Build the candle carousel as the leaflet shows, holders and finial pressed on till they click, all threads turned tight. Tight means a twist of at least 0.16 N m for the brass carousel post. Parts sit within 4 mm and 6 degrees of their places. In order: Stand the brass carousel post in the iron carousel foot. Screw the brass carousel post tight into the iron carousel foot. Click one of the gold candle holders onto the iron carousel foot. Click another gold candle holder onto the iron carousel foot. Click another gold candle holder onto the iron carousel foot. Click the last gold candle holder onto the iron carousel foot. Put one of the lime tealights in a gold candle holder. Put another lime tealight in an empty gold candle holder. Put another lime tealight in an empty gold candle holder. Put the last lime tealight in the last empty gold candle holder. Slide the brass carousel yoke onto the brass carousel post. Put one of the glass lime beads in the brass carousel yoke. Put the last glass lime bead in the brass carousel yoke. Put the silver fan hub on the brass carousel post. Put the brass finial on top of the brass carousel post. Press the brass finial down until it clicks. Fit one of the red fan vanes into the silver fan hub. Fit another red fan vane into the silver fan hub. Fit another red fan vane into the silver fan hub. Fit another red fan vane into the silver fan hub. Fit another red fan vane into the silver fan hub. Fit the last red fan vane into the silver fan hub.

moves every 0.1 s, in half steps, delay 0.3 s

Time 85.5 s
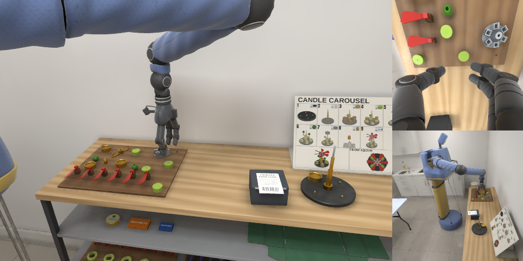C524 R458628501501600500527500596054t500461676i515538678m485538678e521500429

R383502524500490500500e429512567
R381502525500490500500e426518564
R387506524500492500500e428520556
R417530516500494500500e443528541
R449550510e461540524
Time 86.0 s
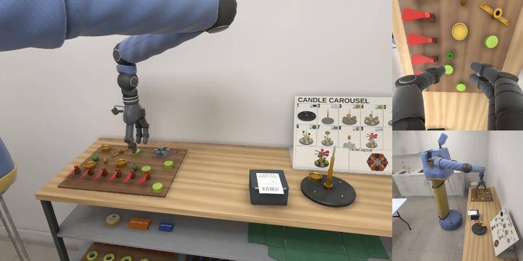C524 R426629508500600500519500598054t500461676i515538678m485538678e502503448

R477550504e482542508
R494534501e494524501
R499518498
hold
hold
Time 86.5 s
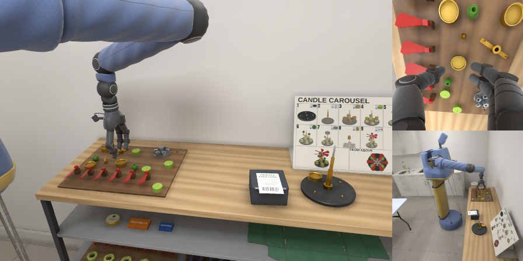C524 R411639512500600499516501599054t500461676i515538678m485538678e491511455

hold
hold
hold
R499500498
R499500498
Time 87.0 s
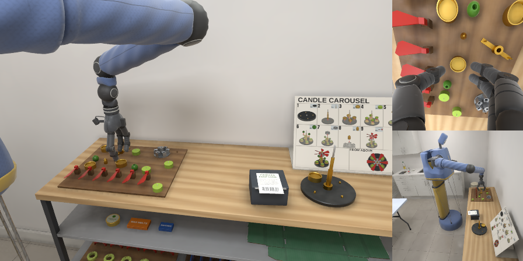C524 R411640512500600500516500599054t500461676i515538678m485538678e491511455

hold
hold
R497510499
R497524499
R495536498
R496540500
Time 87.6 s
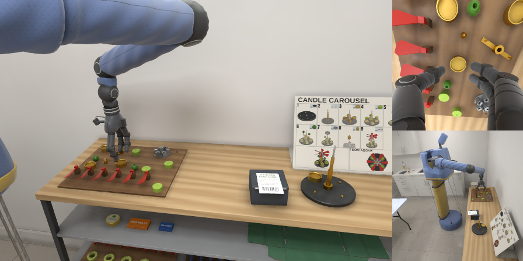C524 R411641512500600500516500599054t500461676i515538678m485538678e491512455

R497534499
R497524499
R497512499
hold
R499498498
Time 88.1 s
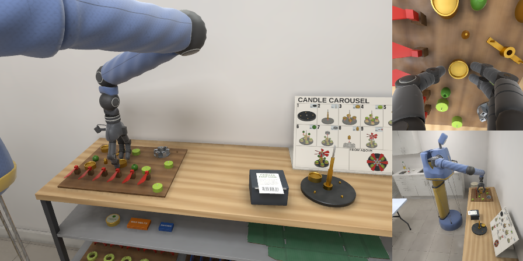C524 R411651512500600500516500599054t500461676i515538678m485538678e490519455

hold
Rt500504500i500496500m500496500
Rt500512500i500489500m500488500
Ri500489500m500488500
Rt500505499i500497500m500496499
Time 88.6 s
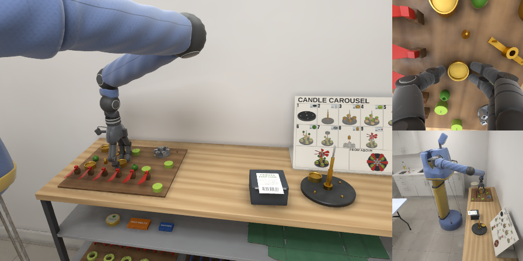C524 R411652512500600500516500599053t500462676i515537678m485537678e490519455

Rt500514495i500490497m500490497
Rt500526489i500481493m500481493
R497496499t500529488i500478492m500478492
R497484499t500530488i500476492m500476492e501486502
R499466498
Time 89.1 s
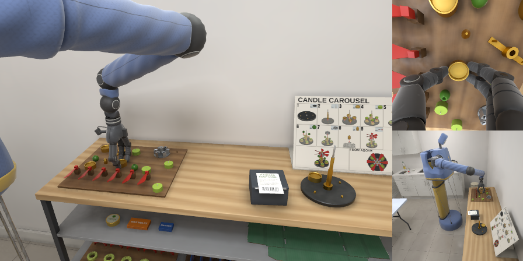C524 R411652512500600500516500599037t500471676i515530677m485529678e490519455

R512442493500498500500
R533430486
R567446477e561460462
R597472465e575474445
R610484460500498500500e583482431
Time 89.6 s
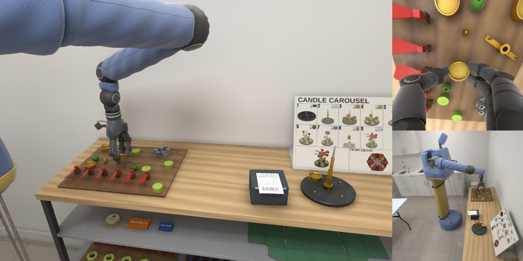C524 R415641510500600500515500599036t500471675i515530677m485529677e495511452

R609486462e579478429
R609488462e571478431
R610488460497498499500
R608486460
R611484461e562482422
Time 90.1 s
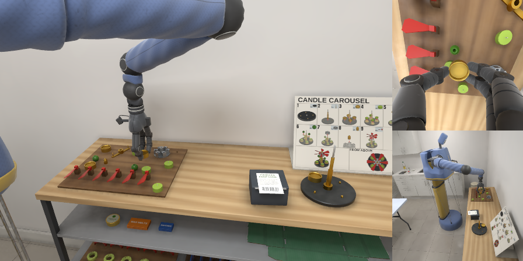C524 R444636501500600501514499599036t500471675i515530677m485529677e516504435

R611486461500498500500e558482420
R608486460e551484424
R610486460499498498500e547484424
R611486461e542486424
R608486460e539488426
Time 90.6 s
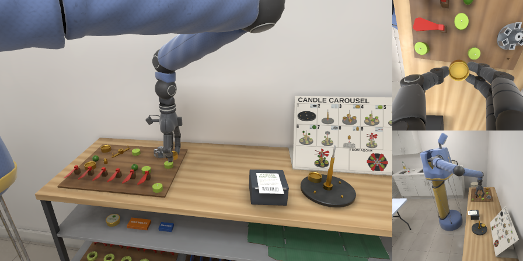C524 R475634490499600500512500599036t500471675i515530677m485529677e533499412

R608486460499498498500e535488428
R608488460e530490431
R609484462500498500500e529490429
R611484461e524488432
R608486460e521490438
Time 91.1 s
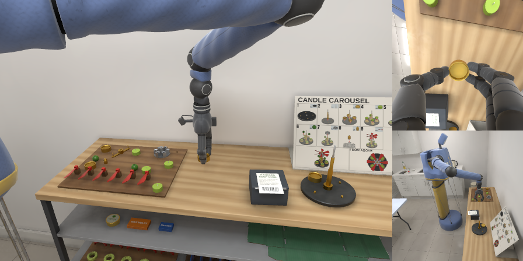C524 R506631480500600500510500599036t500471675i515530677m485529677e544495391

R608486460499498498500e518496442
R610486460e516496446
R608488460e512498452
R609484462501498497500e510496456
R608484460e508494461
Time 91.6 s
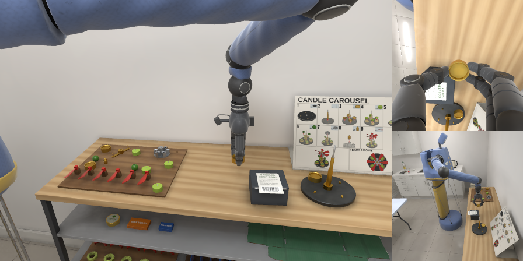C524 R537628469499600500508500600036t500471675i515530677m485529677e550492373

R610484460e506494469
R607484461499498498500e505498476
R609486462e503504485
R607496461e502506492
R600508463e501512502
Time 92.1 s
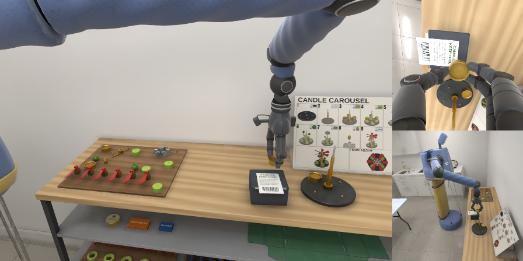C524 R568625459500600500507500600036t500471675i515530677m485529677e552489362

R582534471501498497500e499526514
R557562480e498540529
R530568488t500529489i500475492m500477493
R507558496
R497540499
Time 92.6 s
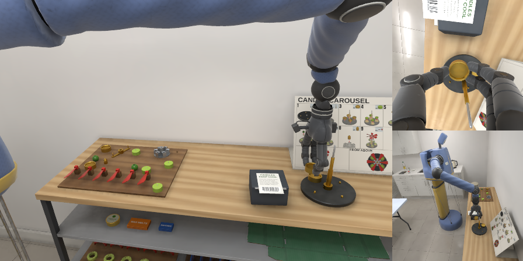C524 R594632450500600500505500600036t500471675i515530677m485529677e552493362

R495526498
R495510498
R496502497500500500500
hold
R496496500
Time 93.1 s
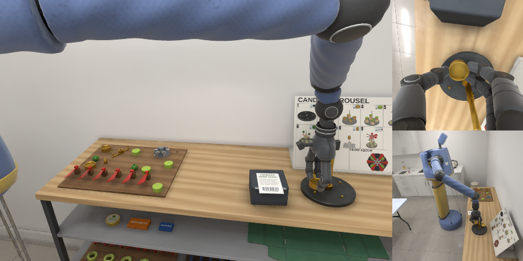C524 R595643450500600500505500600036t500471676i515530677m485529678e552500365

hold
hold
R496494497
R495492498
hold
hold
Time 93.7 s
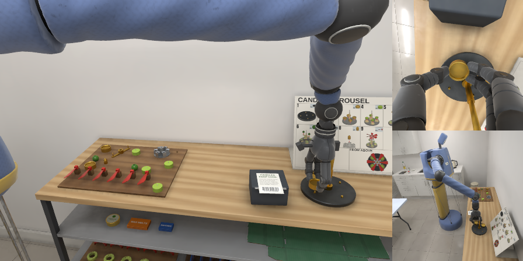C524 R595644450500600500505500600036t500471676i515530677m485529678e552500365

R497496499
hold
R497502499
R497512499
R497518499
R500518500
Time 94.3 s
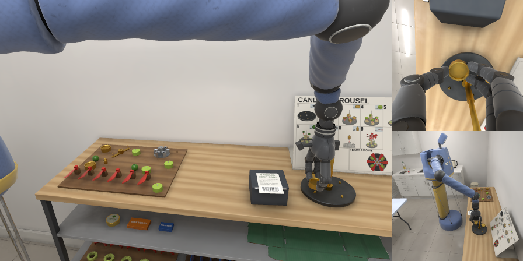C524 R595644450500600500505500600036t500471676i515530677m485529678e552500365

R499518498
R496514497
R499510498
R499514498
R499518498
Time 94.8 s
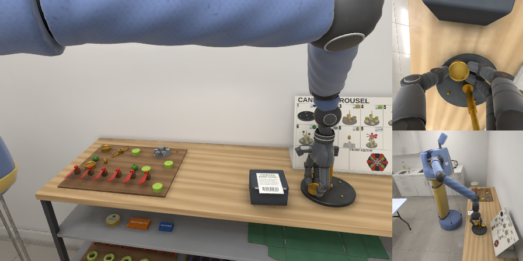C524 R595649450500600500505500600036t500471676i515530677m485528677e551503367

R499520498
R499518498e495512519
Rt500529488i500476493
hold
hold
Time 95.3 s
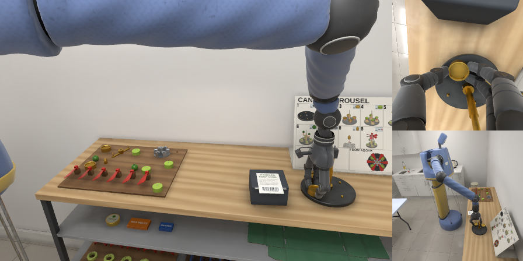C524 R595650450500600500505500600035t500471675i515530677m485528677e551504369

R497508499t500515495i500488497m500488497
R497500499t500500501i500499500m500499500
R497498499t500499500i500501500m500501500
R496496497t500498500i500503500m500503500
R496484497t500497500i500504500m500504500
R496464497t500494500i500506500m500507500
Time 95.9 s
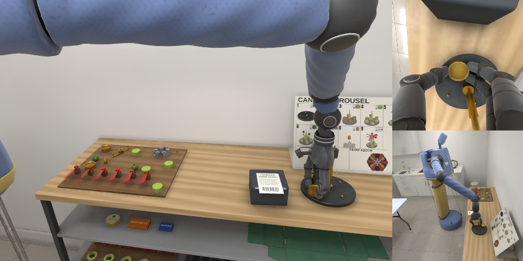C524 R595650450500600500505500600038t500469676i515530677m485529677e551503369

R493434499t500494500i500506500m500507500
R484410500500498500500i500503501m500504501
R459404509500494500500t500498501e505456484
R432416517498490501500
R405444527498486501500
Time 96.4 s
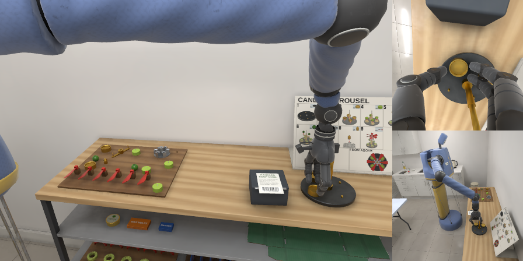C524 R595641450500600500505500600052t500463676i515537677m485537678e552497363

R389474532498486501500e498488513
R383494533498484501500e496492525
R381498532499482503500e495498528
R381498529499484503500e496502530
R380498530500484500500e494504535
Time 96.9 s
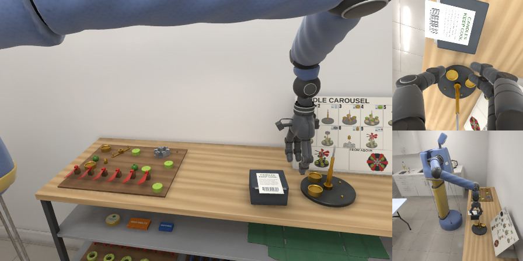C524 R572626456501600500494500600054t500461677i515538678m485537678e552489361

R382500531500484500500e492502543
R382502531499482503500e488506552
R383498533499484503500e488504552
R381500532501484502500e485506556
R381498532501482502500e483506560
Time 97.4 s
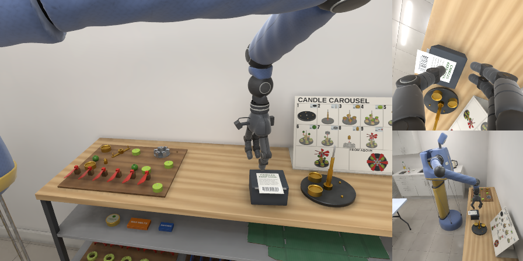C524 R541626465501600500478500598054t500461677i515538678m485537678e550488371

R382498531500482500500e480508566
R382498531498484501500e477506570
R382498531501484502500e472506573
R381502532501484502500e468512575
R381498532501482502500e465512577
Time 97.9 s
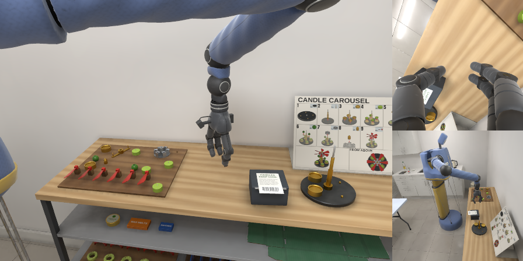C524 R509627474501600500463500593054t500461677i515538678m485537678e545488388

R382500531498482501500e460510581
R381498532500484500500e458512581
R381500532500484500500e453514581
R382500531501484502500e450510578
R384500530501484502500e443508579
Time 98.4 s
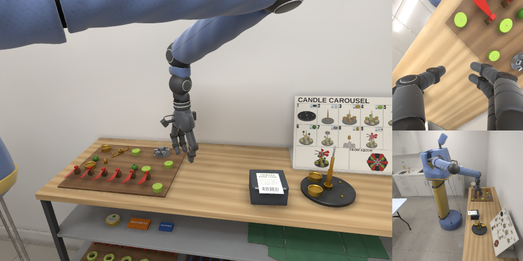C524 R477627482500600500448501586054t500461677i515538678m485537678e535490410

R381498529500482500500
R382498531500484500500
R382502531500484500500e433516576
R383498533500482500500e428506576
R382498531501482502500e423510572
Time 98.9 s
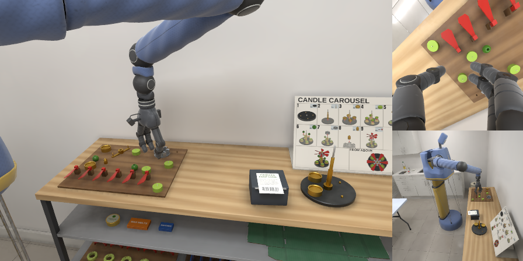C524 R445628491500600500435501576054t500461677i515538678m485537678e518493434

R381500529501484502500e422514566
R381500529500484500500e414514568
R384498530502484499500e410510564
R383498533502484499500e407508559
R385500532501484502500e408510553
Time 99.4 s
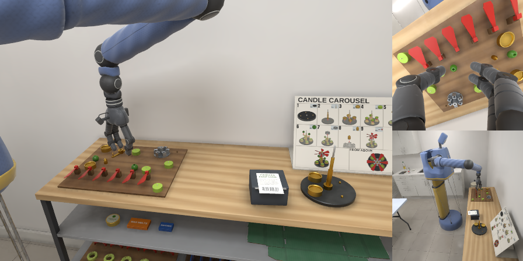C524 R413629500500600499424500565054t500461677i515538678m485537678e494495454

R389508527501484502500
R418528521500488500500
R448550513502492499500
R476550506
R494536501
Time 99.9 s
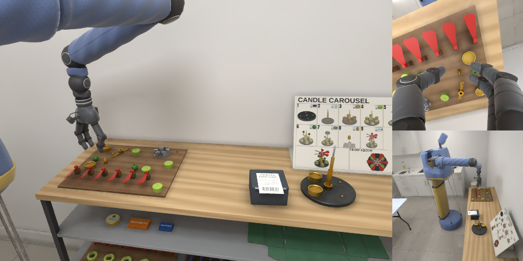C524 R382630508500600499415500553054t500461677i515538678m485537678e469499468

R499518498
hold
hold
hold
hold
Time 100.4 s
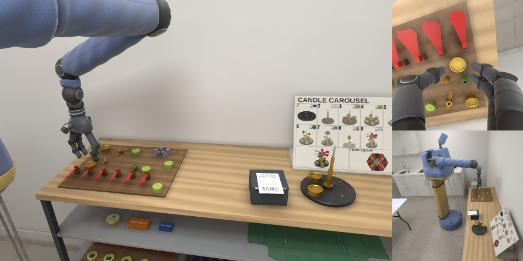C524 R378640509500600500414500551054t500461677i515538678m485537678e465505469

R499498498
R501500497
hold
R499500498
hold
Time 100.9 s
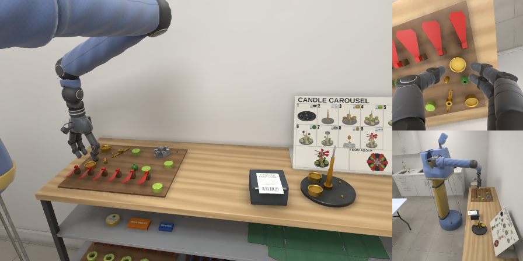C524 R378640509500600500414500551054t500461677i515538678m485537678e466505469

hold
R497510499
R497524499
R499536498e496522500
R499540498e489526501
R497534499e493526499
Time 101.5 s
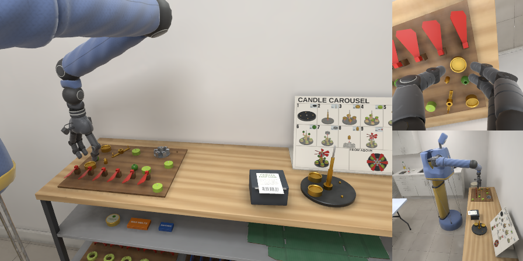C524 R378642509500600500414500551054t500461677i515538678m485537678e465508469

R496524500e493520499
hold
R500500500
hold
R499498498
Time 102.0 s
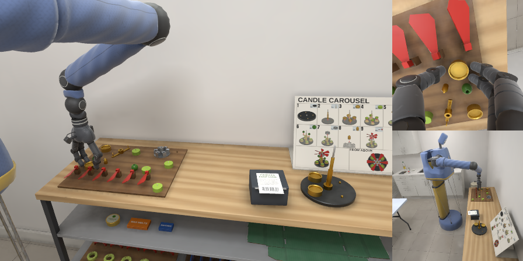C524 R378652509500600500414500551054t500461677i515538678m485537678e464512469

hold
hold
R496498500
hold
hold
R497498499
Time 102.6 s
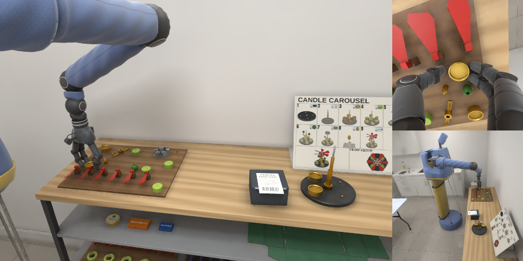C524 R378652509500600500414500551054t500461677i515538678m485537678e464512469

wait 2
Rt500509500i500491500m500491500
Rt500513500i500488500m500487500
Rt500502500i500499500m500498500
Rt500508497i500494498m500494498
Rt500520492i500485495m500485494
Rt500530487i500477492m500476491
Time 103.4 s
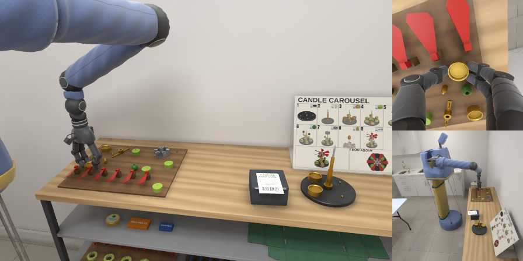C524 R378651509500600500414500551040t500468677i515531679m485531679e464512469

R497490499t500529488i500477492
R497474499t500529488i500476492m500476492
R507454496
R525432491500498500500
R554434482498496501500e559450479
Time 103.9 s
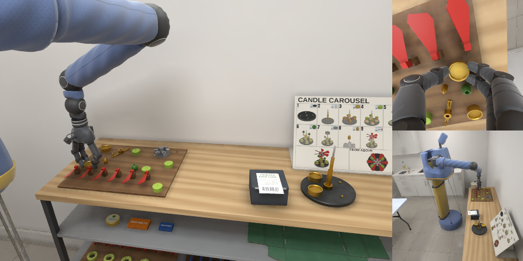C524 R378649509500600500414500551036t500471675i515529677m485529677e464511469

R590458473498496501500e584456465
R614476466500494500500e596468451
R618484465498492501500e596476447
R617482467497494499500e592474442
R614488462497494499500e590482439
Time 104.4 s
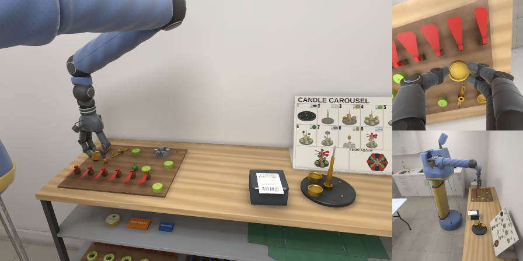C524 R397637504500600501412500548036t500471675i515529677m485529677e483500461

R612478467500492500500e588470433
R616484466499492498500e584476428
R614484466499494498500e580480426
R613484465499494498500e576476423
R617478467499494498500e571472422
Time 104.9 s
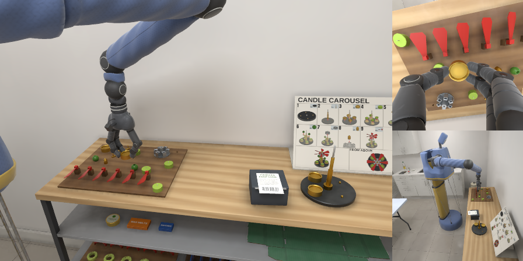C524 R429633495500600500409499541036t500471675i515529677m485529677e508492443

R614484466499494498500e567478419
R616484466499494498500e564478417
R614482466500492500500e558480415
R614482466499492498500e554482415
R613482465499494498500e549486416
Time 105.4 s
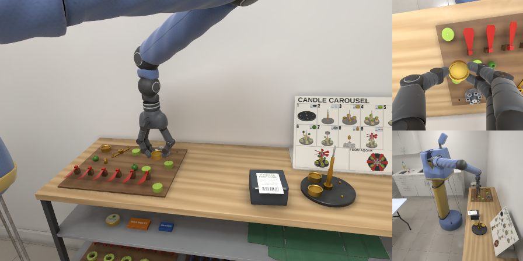C524 R462629486500600500407500536036t500471675i515529677m485529677e527485421

R614480466499494498500e547494412
R616482466499494498500e548516405
R615484464499494498500
R614482466500494500500
R612482467499494498500e524492432
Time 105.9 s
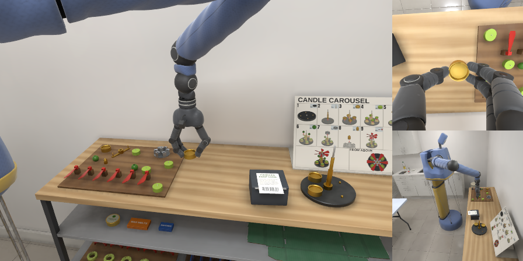C524 R494625477500600500404500529036t500471675i515529677m485529677e542483396

R616482466499494498500e520490436
R612480467499494498500e517492440
R611482466499492498500e519516435
R616480466499492498500e517520436
R617482463499494498500e512512448
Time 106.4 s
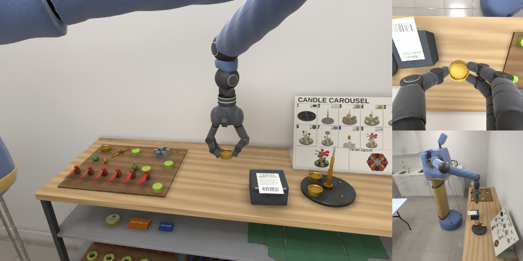C524 R527621468499600500403500523036t500471675i515529677m485529677e549481376

R612482467501494497500e508500457
R612482467501494497500e506498465
R614480466499494498500e504498477
R613480465499494498500e502498487
R613482465499494498500e501498490
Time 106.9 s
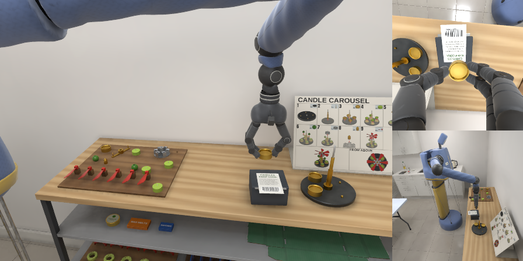C524 R559617459500600500401500517036t500471675i515529677m485529677e552482360

R614482466501492497500e503520489
R614488466501492497500
R609504465499494498500
R600522470499494498500
R587546475
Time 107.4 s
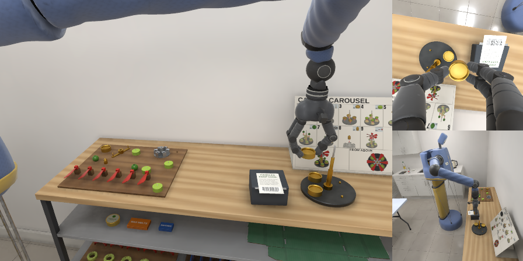C524 R592613450499600500400499510036t500471675i515529677m485529677e553484356

R567568481500496496500
R543586487
R523586492
R505572497e491564530
R497552499
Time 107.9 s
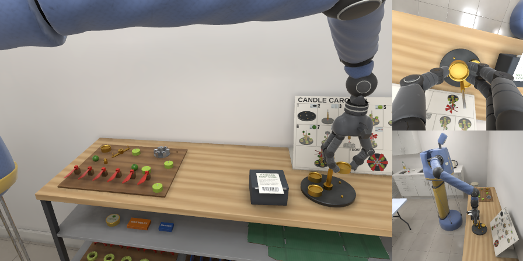C524 R614629444499600499400499506036t500471675i515529677m485529677e552494365

R495536498
R495520498
R496506500
hold
R496496500
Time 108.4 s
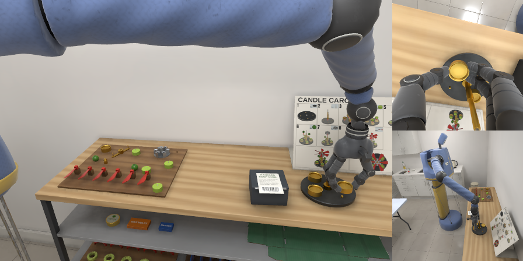C524 R615643443500600499400500506036t500471675i515529677m485529677e551504369

hold
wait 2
R495494498
hold
R497494499
Rt500528489i500475491m500476492
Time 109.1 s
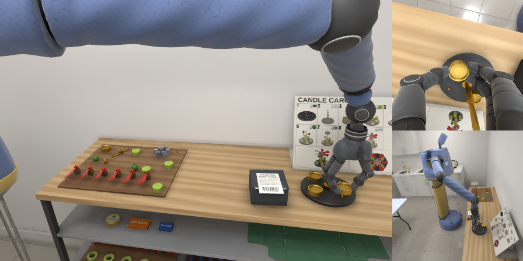C524 R615643443500600500400500506036t500471675i515529677m485529677e551504369

hold
R496496497
R496506497
R496514500
R496518500
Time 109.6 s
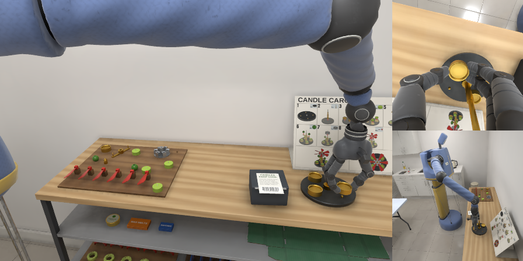C524 R615643443500600500400500506036t500471675i515529677m485529677e551504369

R496520500
R496516497
R496510497
R496510497
R497514499
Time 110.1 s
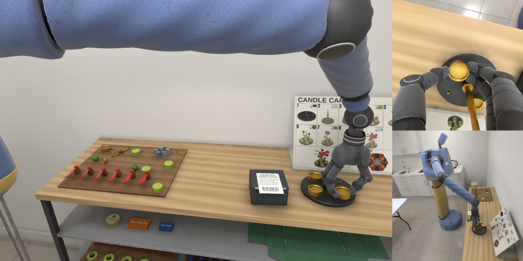C524 R615649443500600500400500506036t500471675i515529677m485529677e550507371

R497518499
R497520499
hold
Rt500530488i500477493
hold
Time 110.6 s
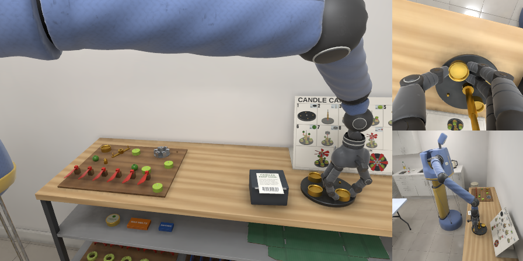C524 R615651444500600500400500506035t500471675i515529677m485528677e549509372

hold
R496506497t500515495i500488497m500488497
R495500498t500499500i500499500m500499500
Rt500499500i500501500m500501500
R496496497t500498500i500502500m500503500
R496484497t500497500i500503500m500504500
R495466498t500495500i500506500m500506500
